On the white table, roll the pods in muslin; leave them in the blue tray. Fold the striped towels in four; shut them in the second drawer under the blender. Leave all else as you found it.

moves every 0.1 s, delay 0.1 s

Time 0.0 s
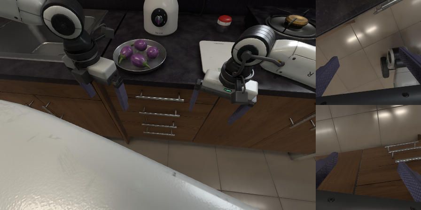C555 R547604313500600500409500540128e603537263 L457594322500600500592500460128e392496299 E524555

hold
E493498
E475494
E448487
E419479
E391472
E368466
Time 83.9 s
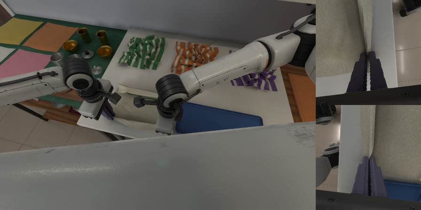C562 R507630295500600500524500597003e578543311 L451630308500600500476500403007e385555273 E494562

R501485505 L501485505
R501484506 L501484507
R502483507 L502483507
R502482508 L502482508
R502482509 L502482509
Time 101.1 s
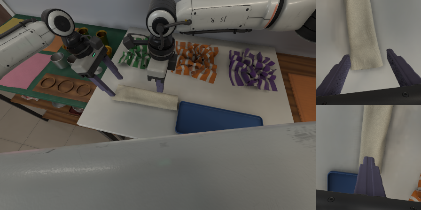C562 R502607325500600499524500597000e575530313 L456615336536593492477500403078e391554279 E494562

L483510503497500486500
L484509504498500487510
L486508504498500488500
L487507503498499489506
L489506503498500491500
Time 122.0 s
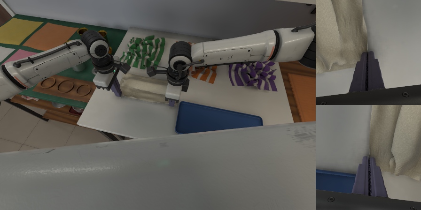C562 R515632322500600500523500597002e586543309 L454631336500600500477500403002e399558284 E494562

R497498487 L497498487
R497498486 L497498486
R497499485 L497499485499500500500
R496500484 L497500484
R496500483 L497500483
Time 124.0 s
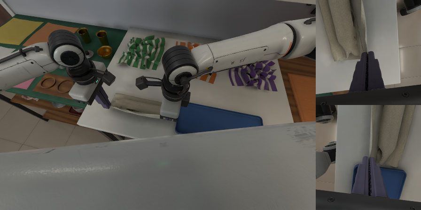C562 R510617301500600500523500597002e584538310 L450617314500600499477499403002e386554275 E494562

R502494511e502492500 L502493510
R502495510 L503494510
R502495509 L502495510
R502496508 L501496509
R502497507 L502497507e502495504
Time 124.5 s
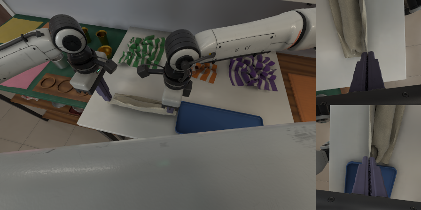C562 R512613307500600499523501597002e586535310 L451613320500600499477499403002e389552279 E494562

R501498504
hold
hold
hold
R500498502 L500498502
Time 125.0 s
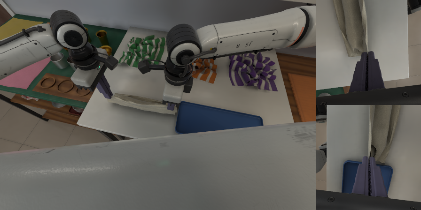C562 R512612309500600499523501597002e587534309 L452612322500600499477499403002e390551280 E494562

R501496504 L500496504
R501494505 L501494505
R502493506 L502493506
R502492507 L502492507
R501492507 L501492507
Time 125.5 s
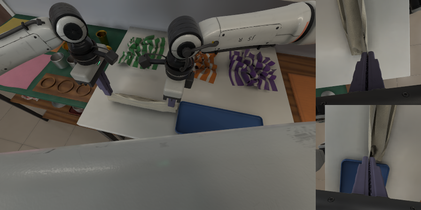C562 R513609311500600499523501597002e587533309 L452609324500600499477499403002e391550281 E494562

R501492507 L501492507
R502492507 L502491507
R502492507 L502492507
R501493506 L501493507
R501494505 L501494505
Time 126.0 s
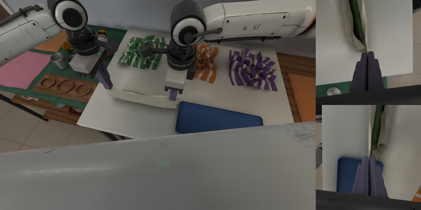C562 R514604315500600499523501597002e588530309 L453604329500600499477499403002e393547284 E494562

R501495504 L501495504
hold
hold
hold
hold
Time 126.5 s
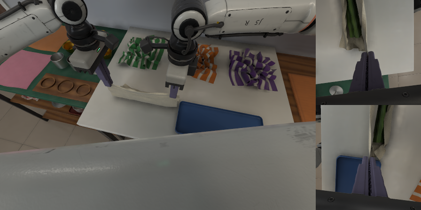C562 R514603316500600499523501597002e588530309 L453603330500600499477499403002e394547285 E494562

hold
hold
hold
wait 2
R499501496501500500500 L499501495501500500500
R498503490 L498503490
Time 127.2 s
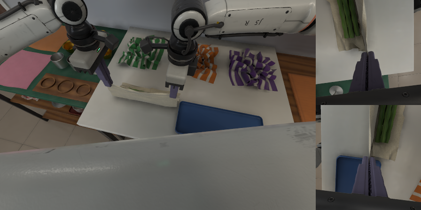C562 R514603316500600499523501597002e588530309 L453603330500600499477499403002e394547285 E494562

R497504487 L497504487
R497505486 L496505486
R496506484 L496506485
R496507482 L496507483
R496509481499500500500 L496509482499501500500
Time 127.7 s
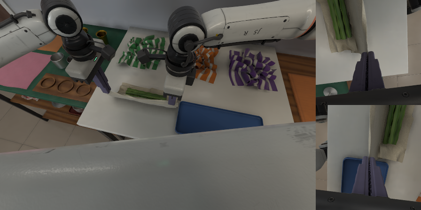C562 R512606308500600501523500597002e586531310 L451606322500600501477501403002e389549280 E494562

R496511481 L496511481498501500500
R496512482498500500500 L496512481498500500500
R496514482497500501500 L496514481497500500500
R497516482497500501500 L496516482496500501500
R497518483496500501500 L497518483496500501500
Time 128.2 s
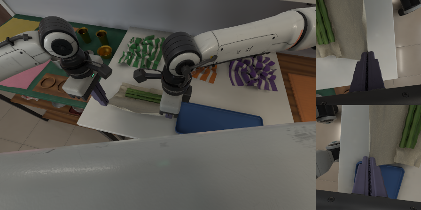C562 R510612299500600498523502597002e584535310 L449612312500600498476498403002e385551275 E494562

R496519484496500501500 L497519485496500501500
R496520486495500501500 L497520486495500501500
R497520486495500501500e499511499 L497520487495500501500
R498519486494500502500 L497519486495500501500
R497518485494500502500 L496517485494500502500
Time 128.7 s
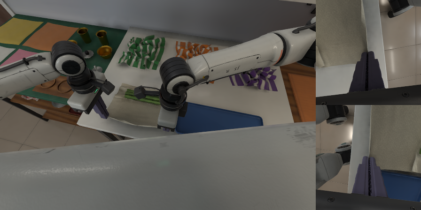C562 R508623290498599489523511597002e582543310 L447623304498599489476489404002e385556272 E494562

R497516485494500501500 L496516485494500502500
R497512484495500501500 L497512484495500501500
R496508484495500501500 L497508483495500501500
R496504484496500501500 L496504484495500501500
R497502485496500501500 L496502485496500501500
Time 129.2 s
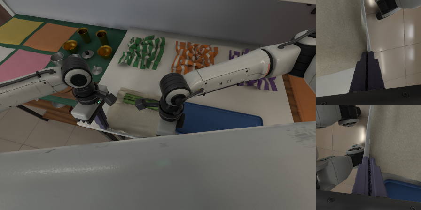C562 R506631282496598479523522595002e582550309 L446631295495598479477478405002e385559270 E494562

R497501486497500501500 L497501486497500501500
R497500488497500501500 L498501488497500501500
R498500493 L498500493
hold
hold
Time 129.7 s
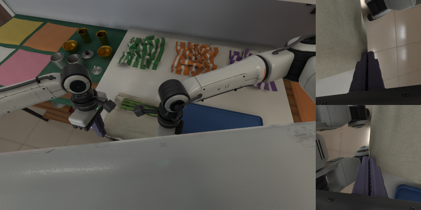C562 R505631275494596473523527593002e581552308 L444631288494596473477473407002e383560269 E494562

R501500500
R501499500 L501499500
R501495501501500500500 L501495502501500499500
R500490503502500499500 L501490504502500499500
R501487505503500499500 L501487505503500499500
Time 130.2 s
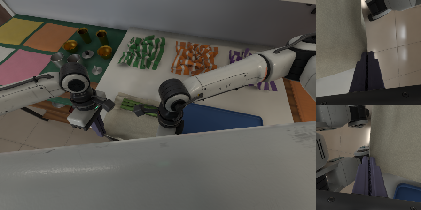C562 R505630275494596474523526594002e581552308 L444630289495597475477474406002e383559268 E494562

R501486506503500499500 L501486505503500499500
R501484507503500499500 L501484506503500499500e497490502
R501482507504500499500 L501483508503500499500
R502482509504500499500 L502482509504500499500
R502482511504500499500 L503481510504499499500
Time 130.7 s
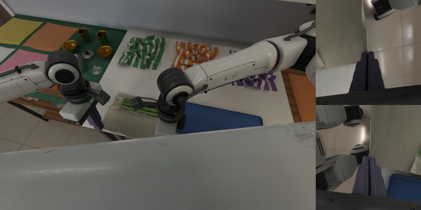C562 R506621279496598481523519595002e581546310 L445621293496598481476481405002e381555269 E494562

R503481513505500499500 L503481513504499500500
R504481515505500499500 L503482515504500500500
R504482517504500499500 L504483517505501499500
R504484518504500499500 L504483518505500499500
R504484519505500498500 L504484519505500499500
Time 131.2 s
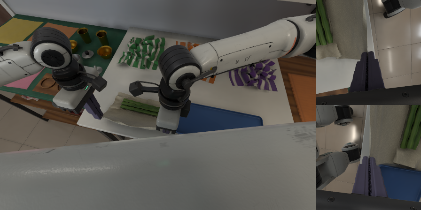C562 R507610287497599490523511597002e582538311 L447611301498599490476490403002e382551272 E494562

R504485520505500498500 L504485521505500499500
R504487520504500499500e504485500 L504486521504500499500
R504487521504500499500 L504487520504500499500
R504487520504500499500 L504487519504500499500
R504487517 L504487518504500499500
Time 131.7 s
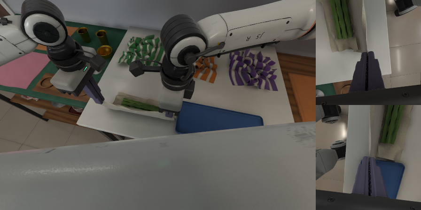C562 R510602299500600498523502597002e584530310 L449602312500600498477498403002e385547276 E494562

R504487515502500500500 L504488516
R503487514 L503487514
R502487513 L502487512
R502488511 L502488511e504490506
R502490509 L502489509e504488506
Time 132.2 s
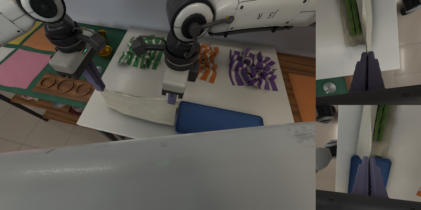C562 R511595307500600500524500597002e586526309 L451595320500600500477500403002e388544280 E494562

R502491507 L502491507e504491505
R501495504 L501495504e501494502
hold
hold
hold
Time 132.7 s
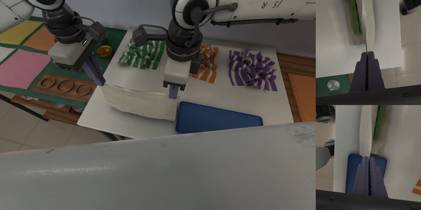C562 R512592309500600500524500597002e587524309 L451592322500600500477500403002e389540282 E494562

hold
hold
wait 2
R500500500499500500500
R500500497 L499501497499500500500
R498502491498500500500 L498503491498500501500
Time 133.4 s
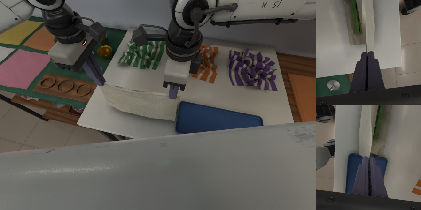C562 R512592309500600500524500597002e587524309 L451592322500600500477500403002e389541282 E494562

R497504484497500500500 L497504484498500501500e495494496
R496505480497500501500 L496505480497500501500e491492493
R495506478497500501500 L495506478496500501500e492496493
R494508476496500501500 L495508476496500501500
R494511474495500501500 L495511475495500501500
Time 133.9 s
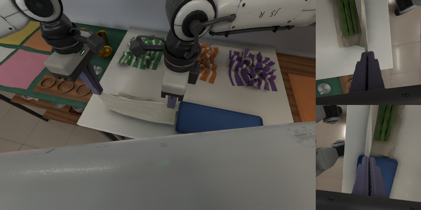C562 R510594300499600495524505597002e586526310 L449595314498600495477495403002e386539280 E494562

R495514474494500501500 L494514474494500501500
R495517475494500501500 L494517474494500501500
R495520475494500501500 L495520475494500501500
R495523476494500502500 L495522477494500501500
R495524480494500502500 L495524479494500501500
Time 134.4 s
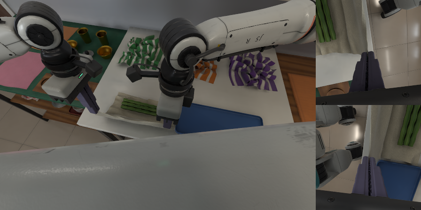C562 R507603286497599485523516596002e583533311 L446603299497599485477485404002e382543275 E494562

R496524482494500501500 L496525482494500501500
R497524485495500501500 L497525485495500501500
R498524487496500501500 L497524487496500501500
R497522490497500501500 L498522489496500501500
R498520491497500501500 L498520491497500501500
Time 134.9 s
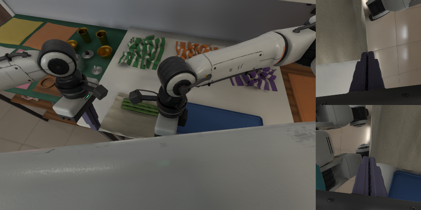C562 R505616276495597475523526594002e581544310 L444617290495597475477475406002e381549271 E494562

R498517493497500501500 L498517493498500501500
R499512495498500501522 L499512495498500500522
L500505498499500500500
R500501500 L500501500
hold
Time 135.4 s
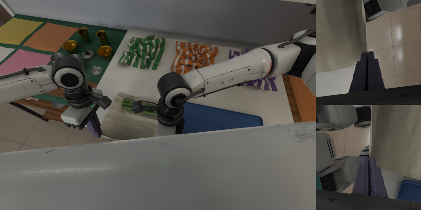C562 R504624273494595471522530593002e581549309 L443625286494596471478470407002e382553270 E494562

hold
hold
hold
hold
R501496501501500500500 L500496502501500500500
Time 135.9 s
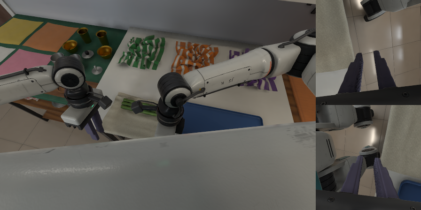C562 R504624273494595471522530593024e581549309 L443625286494596471478471407024e382553270 E494562

R502488505502500499500 L501488505502500499500
R502482508503500499500 L502482507503500499500
R501481508503500499500 L502481508503500500500
R503486514504500499500 L504486514504500499500e502490506
R505496526505500499500 L507496527505500499500
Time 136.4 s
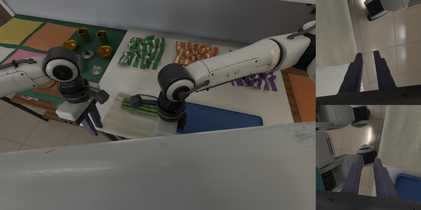C562 R505618276495597475523526594024e581545310 L444618289494597475477475406024e381550271 E494562

R507504535506500499500e507492499 L510503537505500499500
R508506538506500499500e508491499 L511506540506500499500
R508506538506500498500 L511506540507500498500
R508506538506500498500 L511505539507500498500
R508506538506500499500 L511505540507500499500
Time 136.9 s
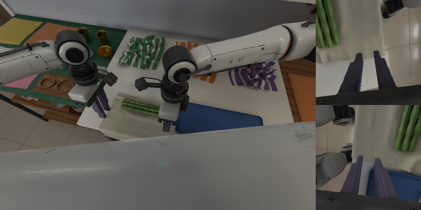C562 R509618294497599485523515596024e585540310 L449618308497599485477485404024e388550278 E494562

R508505538507500499500 L511506540507500499500
R508505537507500499500 L511506539507500498500
R508505537507500499500 L510505539507500498500
R506508531505500499500 L509508531505500499500
R503514515503500499500 L505514516503500500500
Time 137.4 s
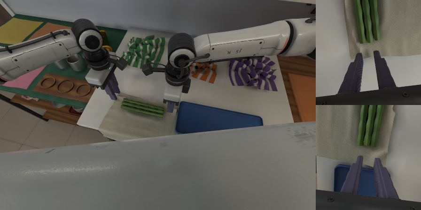C562 R513621315499600497524503597024e587539309 L455621330500600497477497403024e397551285 E494562

R501518503 L501518503
R500517499 L499517499
R500514499 L499515499
R500512500 L500512500
R499509500 L500508500
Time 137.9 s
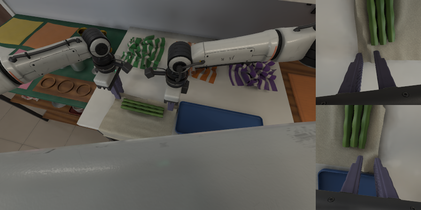C562 R514630319500600500524500597024e586544309 L456630334500600500477500403024e400555286 E494562

hold
hold
hold
L500500500
hold
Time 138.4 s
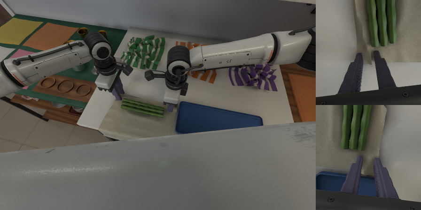C562 R514632319500600500523500597024e585544309 L456632334500600500477500403024e400556286 E494562

hold
hold
R501500500500500500494 L500500500500500500496
R501501501 L501501501
L501502502
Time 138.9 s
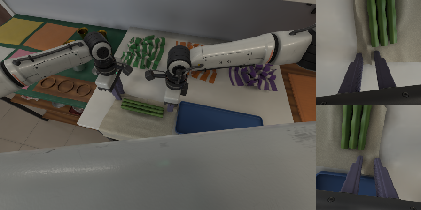C562 R514632319500600500524500597024e586544309 L456632334500600500477500403024e400556286 E494562

R500502501 L500503501
R500503500 L500503500500500500504
R500505500 L500505500
R500505500
R500505500
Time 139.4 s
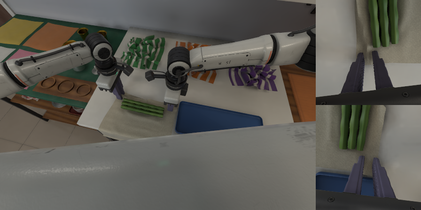C561 R514633320500600500523500597018e585545309 L457633335500600500477500403018e400556286 E494562

R500505500499500500494 L500504500499500500494
R500504501 L500504501
R501503503499500500491 L500503502500500500495
R501503504 L501503504
R501503504500500500491 L501503504499500500495
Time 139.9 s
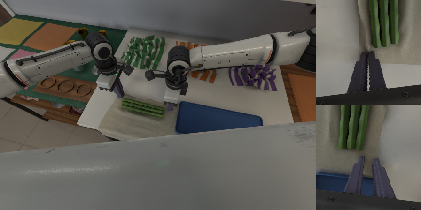C561 R514633321500600500523500597010e585545309 L457633336500600500477500403005e401556286 E494562

R501503503500500500495 L500503504
R501503504 L500502503500500500500
hold
hold
R501502500
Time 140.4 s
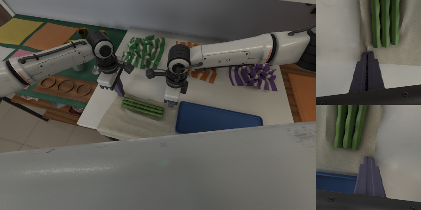C561 R514633322500600500523500597000e585545309 L457633337500600500477500403002e402556287 E494562

hold
hold
R501503500
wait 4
R501499500
R501496500500500500513
R499496498
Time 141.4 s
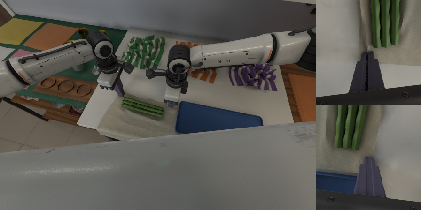C562 R515633322500600500523500597000e586545309 L457633337500600500477500403002e402556287 E494562

R499498496500500500526
R499500496
R499501496
R499501497
hold
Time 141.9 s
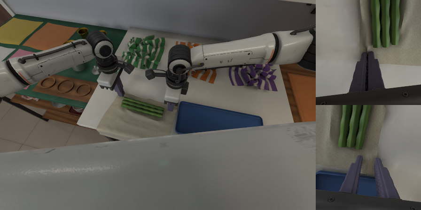C562 R514632320500600500523500597026e586544309 L457633337500600500477500403002e402556287 E494562

hold
hold
R500504500
R500506500
hold
R500501500
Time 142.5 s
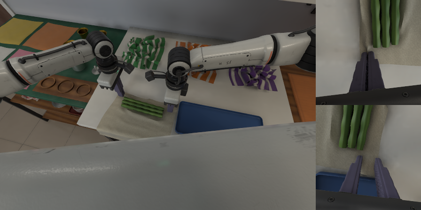C562 R514633319500600500523500597026e586545309 L457633337500600500477500403002e402556287 E494562

hold
R500502500
hold
R500503500500500500490
R500503499500500500490
R499502497499500500490
R499503497
R500503497500500500492
R500503496
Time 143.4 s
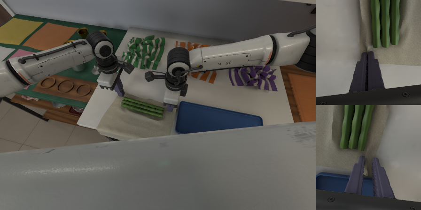C562 R514633319500600500523500597016e585545309 L457633337500600500477500403002e402556287 E494562

R500503496499500500495
R500503496
R500503496
hold
hold
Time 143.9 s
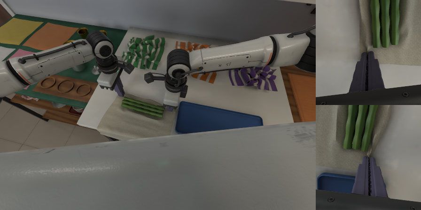C562 R513633317500600500523500597002e585545309 L457633337500600500477500403002e402556287 E494562

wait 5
R501501502 L499501503
R501499506 L499500506
R501498510500501499500 L499499508
R501497511 L500498509
R501497511500500500500 L501498510
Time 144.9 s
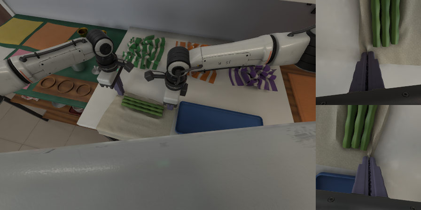C562 R514632319500600499524500597002e585545309 L457633339500600500477500403002e403556288 E494562

R501498513 L500498511
R502499514 L501499512
R502499514 L502499513
R503499515 L502499514
R504500516 L503500514
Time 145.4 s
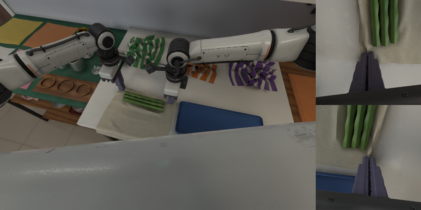C562 R515631327500600499524501597002e585544309 L457632345500600499477499403002e407555290 E494562

R504501516 L504501514
R504501516 L504501514501501500500
R504501516 L503501514
R504501516 L503501513
R504501515 L504500513
